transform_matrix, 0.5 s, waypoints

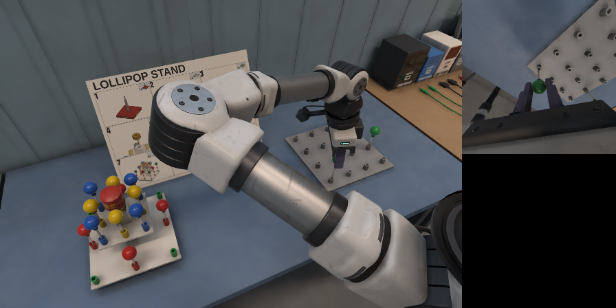R 533 -249 104, -12 -12 -99, 72 -70 0, 27. Base. Camera 299 259 636, 56 -42 -72, -61 -79 -2
matrix: 0.685 0.718 -0.120 0.533 0.708 -0.696 -0.124 -0.249 -0.172 0.000 -0.985 0.104; gripper: 0.027
base: 0.000 0.000 0.000

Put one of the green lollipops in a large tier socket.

matrix: 0.458 0.886 -0.076 0.545 0.873 -0.464 -0.149 -0.078 -0.167 0.002 -0.986 0.157; gripper: 0.023
